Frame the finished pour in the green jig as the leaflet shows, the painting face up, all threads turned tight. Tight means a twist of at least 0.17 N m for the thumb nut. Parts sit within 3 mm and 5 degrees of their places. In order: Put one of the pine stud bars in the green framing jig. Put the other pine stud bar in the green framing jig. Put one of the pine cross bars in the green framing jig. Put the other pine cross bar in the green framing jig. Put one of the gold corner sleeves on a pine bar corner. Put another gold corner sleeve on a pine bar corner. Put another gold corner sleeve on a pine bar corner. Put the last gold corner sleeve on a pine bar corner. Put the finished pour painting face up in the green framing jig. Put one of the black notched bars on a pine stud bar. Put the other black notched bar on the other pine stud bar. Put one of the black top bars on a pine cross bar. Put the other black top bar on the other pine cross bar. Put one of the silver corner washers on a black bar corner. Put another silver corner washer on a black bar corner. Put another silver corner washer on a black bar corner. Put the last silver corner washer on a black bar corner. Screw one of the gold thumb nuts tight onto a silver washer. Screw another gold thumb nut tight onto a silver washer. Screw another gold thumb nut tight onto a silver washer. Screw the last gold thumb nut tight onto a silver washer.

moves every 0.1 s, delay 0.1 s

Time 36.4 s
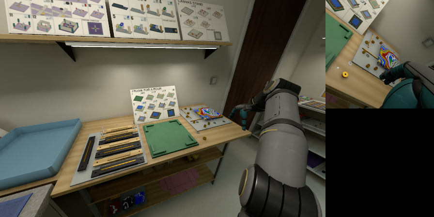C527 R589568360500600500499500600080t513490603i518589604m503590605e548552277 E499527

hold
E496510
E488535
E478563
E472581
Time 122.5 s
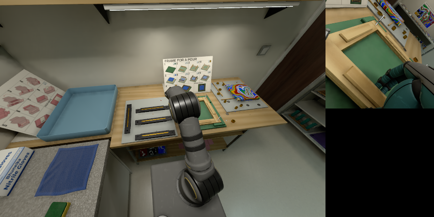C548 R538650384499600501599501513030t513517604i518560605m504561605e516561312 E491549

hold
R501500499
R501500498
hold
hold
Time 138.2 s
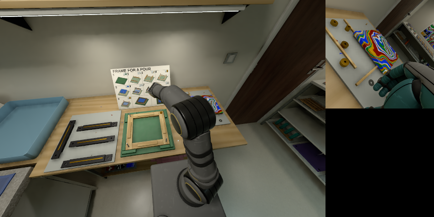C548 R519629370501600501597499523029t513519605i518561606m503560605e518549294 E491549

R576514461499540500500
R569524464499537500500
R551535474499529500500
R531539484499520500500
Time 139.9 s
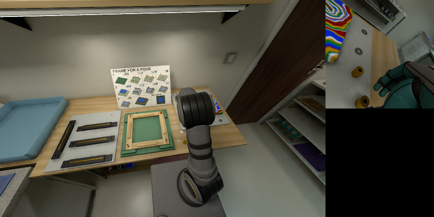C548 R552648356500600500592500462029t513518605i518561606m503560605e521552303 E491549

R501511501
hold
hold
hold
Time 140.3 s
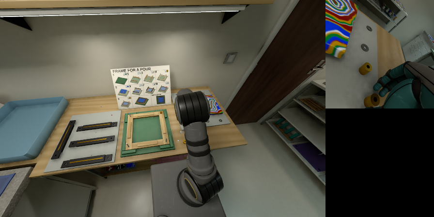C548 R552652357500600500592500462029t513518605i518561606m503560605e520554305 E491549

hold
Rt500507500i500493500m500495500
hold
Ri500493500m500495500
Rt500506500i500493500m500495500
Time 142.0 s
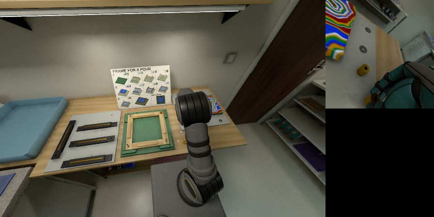C548 R552647357500600500593500463011t512527605i518550606m504550605e521552302 E491549

R482439488500489500500
R467445477500485500500t501510497
R453460467500483500500t502511497i499491497m500497499
R442478460500481500500t502512497i499490497
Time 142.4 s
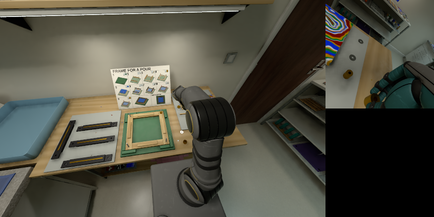C548 R543629351500600501597500477010t512527605i518550606m504550605e527545286 E491549

R437491457500480499500
R434499455499480500500
R433503455499481500500
R434506455499483500500
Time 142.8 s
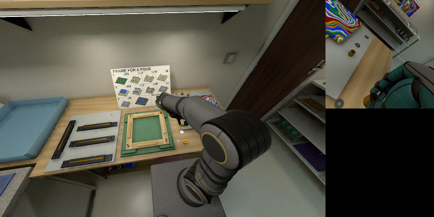C548 R523627337500600501600500499010t512527605i519550606m504549605e531543276 E491549

R441511460499486500500
R455518469499490500500
R471520480499494501500
R485515490
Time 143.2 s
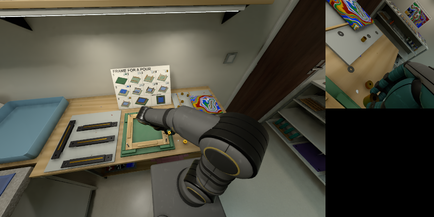C548 R507631327501600501599499511010t512527605i519550606m504549605e530543275 E491549

hold
hold
hold
hold
hold
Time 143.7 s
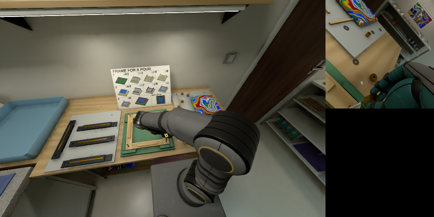C548 R505634325500600500599500513010t512527605i519550606m504549605e527543276 E491549

hold
R501500501500499500500t503512496i499490496
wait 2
R500499501500500500500
hold
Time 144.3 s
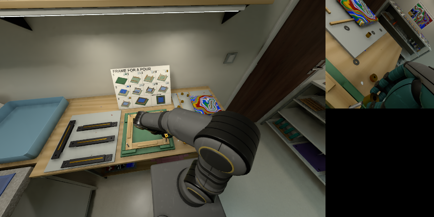C548 R505634325500600500599500514009t512527605i519550606m504549605e527543276 E491549

hold
R501500501
R501503501501500499500
R501507501503500498500
R501510501504500497500
R501510501
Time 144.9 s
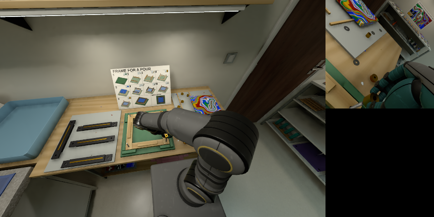C548 R505635326501600502599499513009t512527605i519550606m504549605e526543277 E491549

R501508501502500499500
R501507501t504512497
R501505501
hold
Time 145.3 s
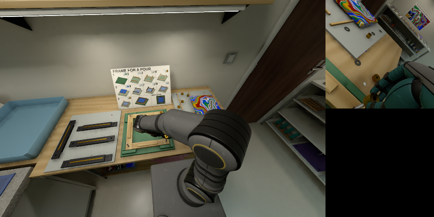C548 R505637326503600504599497513009t512527605i519550606m504549605e525543278 E491549

hold
hold
R501509500
R500517500
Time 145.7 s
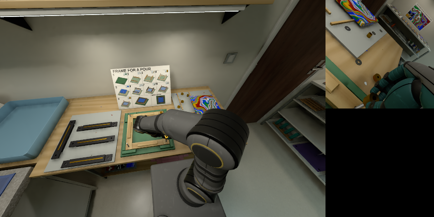C548 R505638326503600504599497513009t513527605i519550606m504548605e524543278 E491549

R501524501
R500524501
R501520501
R501514501
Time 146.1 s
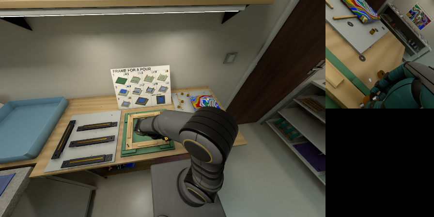C548 R505645326503600504599497513009t513527605i519551606m504548605e520544281 E491549

hold
hold
hold
hold
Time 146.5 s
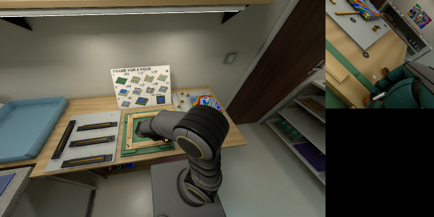C548 R505648326503600504599497513009t513527605i519550606m504548605e518545282 E491549

R500500500500501500500t502509498i499492498m500499500
R500500500500502500500t501503499i500497499m500499500
Rt500499500i500501500m500501500
R501500501500502500500t500498500i500501500
R501500501t500498500i500502500m500503500
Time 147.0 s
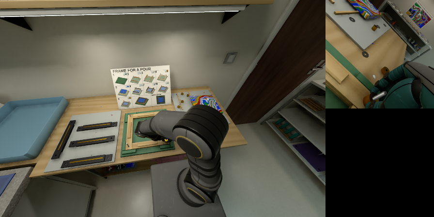C548 R505648326503600504599497512012t513526605i519552606m504549605e518545282 E491549

R501498501t500498500i500502500m500503500
R501486501500499500500t500495499i500506499m500506500
R502472501500498500500t500493499i499508499m500509500
R509455505499500500500m500508500
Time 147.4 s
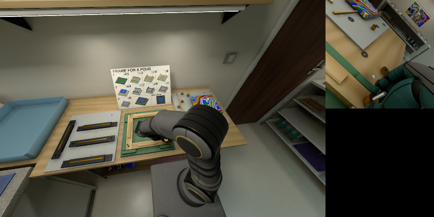C548 R505647326503600504599497511017t513523605i519554606m504552605e518545282 E491549

R518446511499504501500t500497500i499504500
R536454522499508501500
R552469532499512501500
R563485539499515500500i500499500
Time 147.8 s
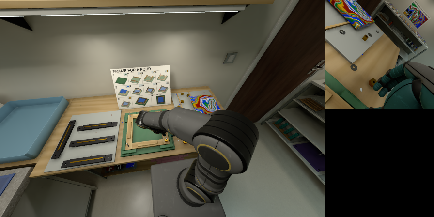C548 R511631330502600504600498507029t513518605i518561606m504560605e530543275 E491549

R568494542499516500500
R570499543499517500500
R571501543499517501500
R571502543499518501500
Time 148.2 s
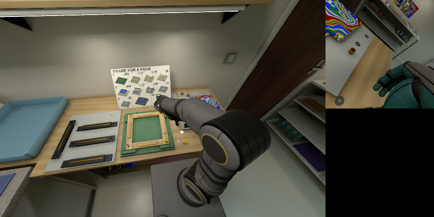C548 R532629343501600501599499489029t513518605i518560606m504560605e529543280 E491549

R571505543500517501500
R568515541500516500500
R561526537500514500500
R544536527500511500500
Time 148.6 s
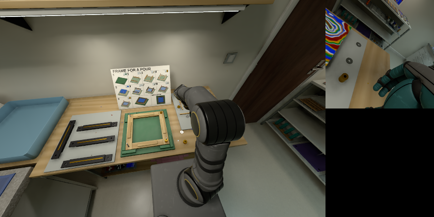C548 R552630354500600500596500473029t513518605i518560606m504560605e527546290 E491549

R527539516500508500500
R512529507
R505517503
hold
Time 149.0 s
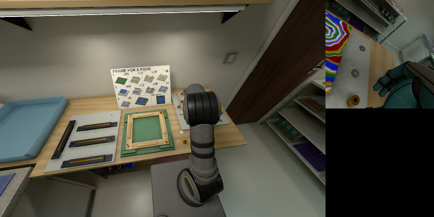C548 R563641361500600499593500462029t513518605i518560606m504560605e525552303 E491549

hold
hold
R500500500
hold
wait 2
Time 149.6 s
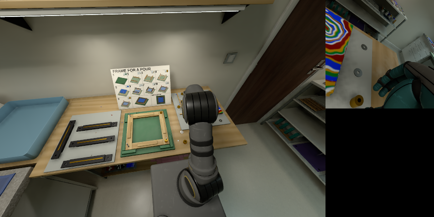C548 R563643361500600500593500462029t513518605i518560606m504560605e525553305 E491549

R500500500
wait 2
R503507503
R505514505
R505520506
R504522504
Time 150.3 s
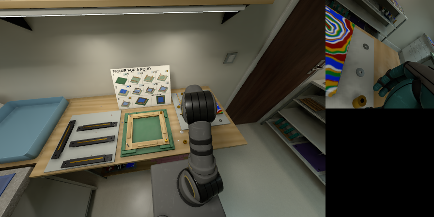C548 R564645362500600500593500462029t513518605i518560606m504560605e524554306 E491549

R502520502
R501516501
R501510500
hold
